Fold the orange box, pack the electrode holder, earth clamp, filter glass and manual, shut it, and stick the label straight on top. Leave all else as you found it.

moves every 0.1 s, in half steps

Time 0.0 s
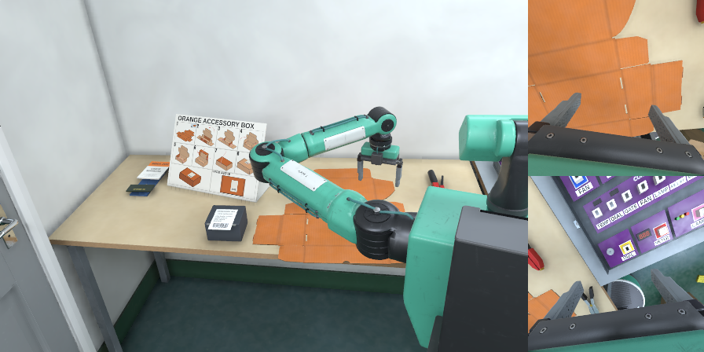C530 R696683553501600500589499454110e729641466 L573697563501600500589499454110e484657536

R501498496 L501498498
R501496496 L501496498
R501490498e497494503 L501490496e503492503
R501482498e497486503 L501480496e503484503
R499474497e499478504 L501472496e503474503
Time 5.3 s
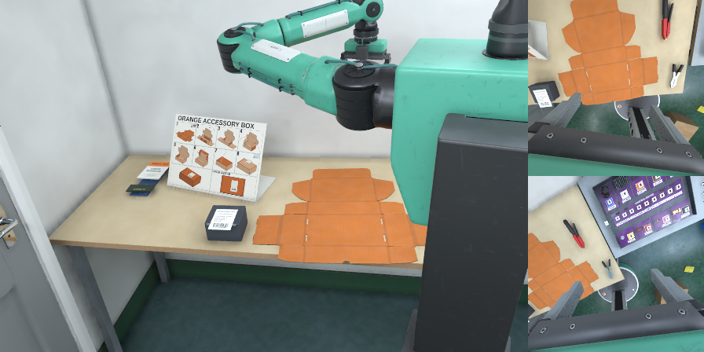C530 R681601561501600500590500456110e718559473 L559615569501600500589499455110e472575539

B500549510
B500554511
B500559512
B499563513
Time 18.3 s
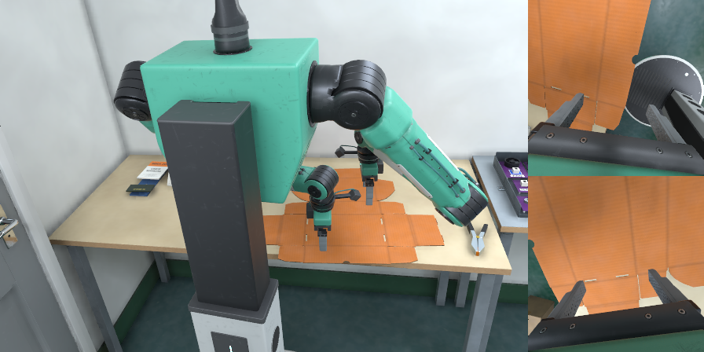C530 R561708559500600499511501599091e599661474 L522711513502597525489525404091e444664554

R482580504500502500460 L500556481535502495463
R480590504503502499460 L500570481542502495500
R482584502503500499460 L499582485534500494500
R491564501501500498472 L499584491520500496500
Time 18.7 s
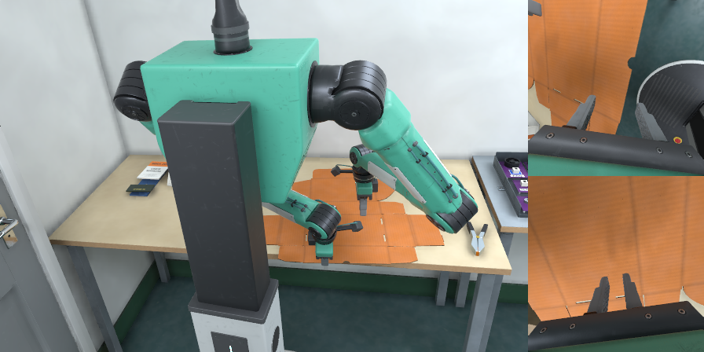C530 R558724560500600500512500599022e594665474 L523724511505588547490547412065e449667546

R495548503 L498570499e505510479
R496538501 L499550502e503504491
R498520499 L499526502
R499506497502500501500 L496510499
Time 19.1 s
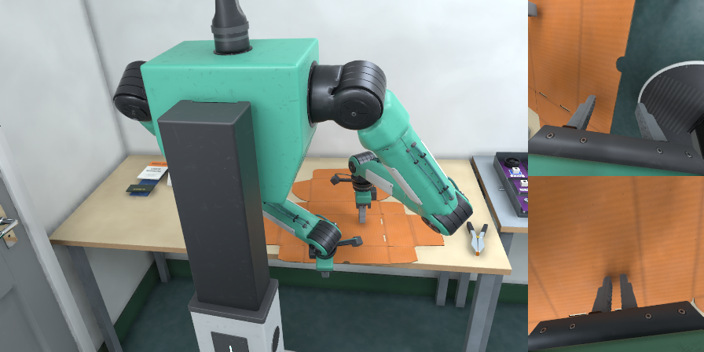C530 R558733560500600500512500599014e591667474 L523736511506587550490550414065e450668542

hold
hold
R498498499
R498504499
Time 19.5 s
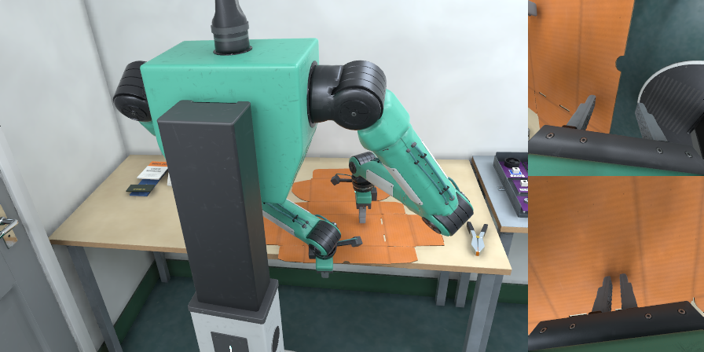C530 R558733560500600500512500599014e591667473 L523736511506587549490550414065e450668543

R498510499
R496512499
R496512499
R496514499
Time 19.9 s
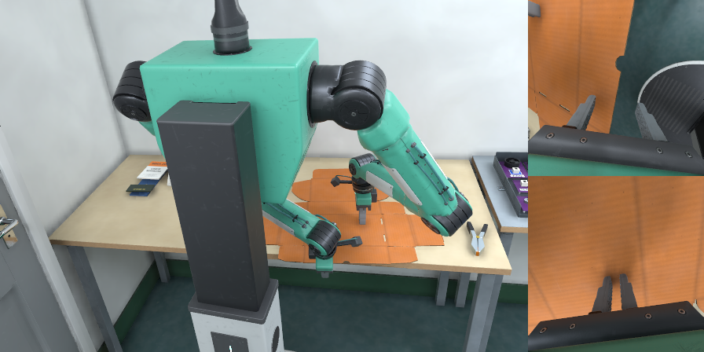C530 R558734560500600501512499599013e591667474 L523735511506587550490550414065e450668543

R496518499
R496520499
R496522499
hold
hold
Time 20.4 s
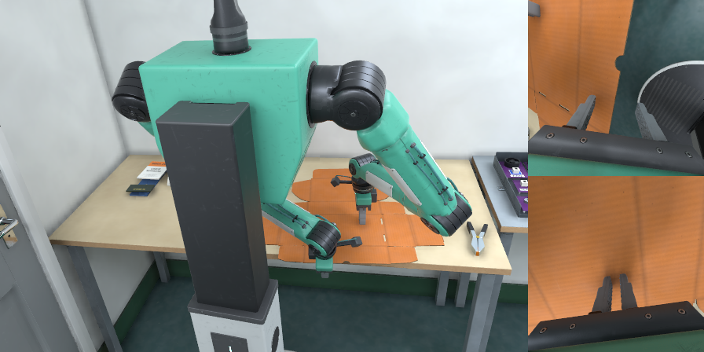C530 R558734560500600501512499599013e591667474 L523735510506587550490550414065e450668543

L502498518
L503498535
L504496546
L503494541
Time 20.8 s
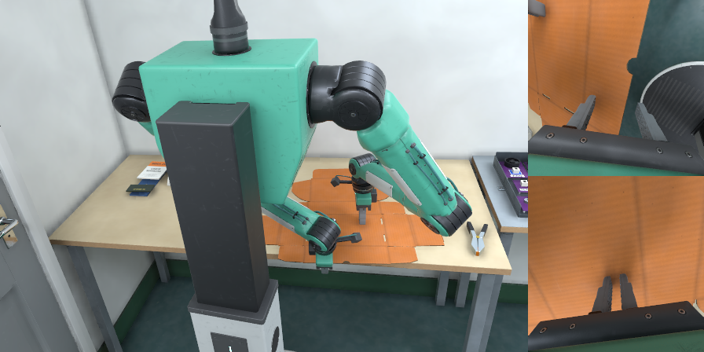C530 R558734560500600500512500599013e591667474 L523735516506587550490550414065e449667546

L502486530
L499478515
L499470508
L500464513e504488518
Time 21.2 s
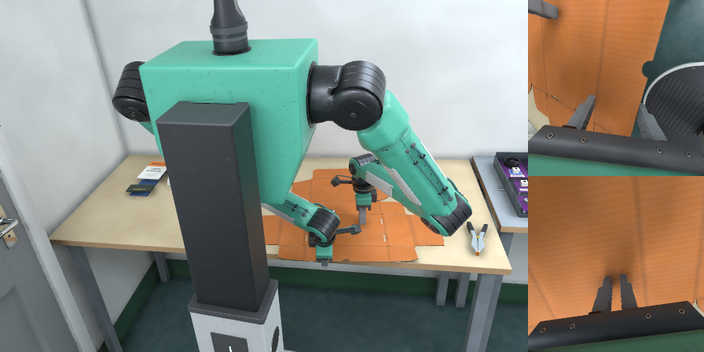C530 R558734560500600500512500599013e591667474 L524732520506587549490550414066e447666549

L502460520e505484523
L506462527e502484524
R497524497 L509468537502498494500e495484526
R497522495 L512476544501498492500
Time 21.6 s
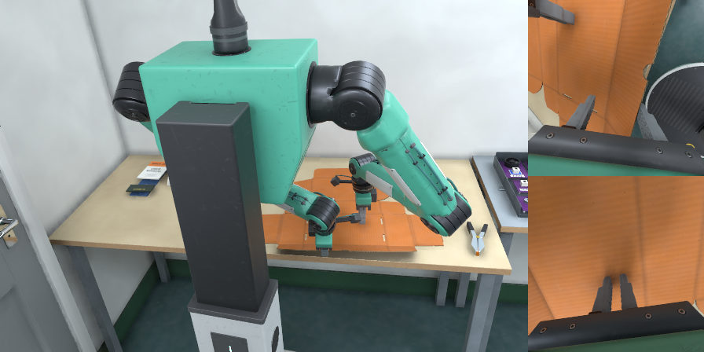C530 R558734561500600501512499599013e591667474 L524724524507587549490549413066e447663554

L519488549490500486500
L526500547479502480500
R497524495 L535508541472502476500
L540512537469504473500
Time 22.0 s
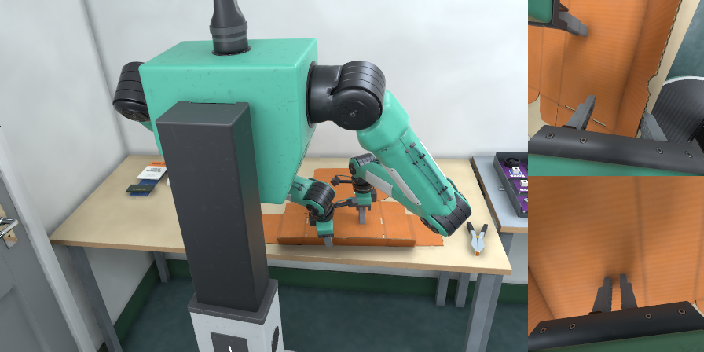C530 R558734561500600501512499599013e591667474 L529724532518591537495538408066e441660560

L543514529465506471500
L543514523463508473500
L544512515465510473500
L544508508467512474500
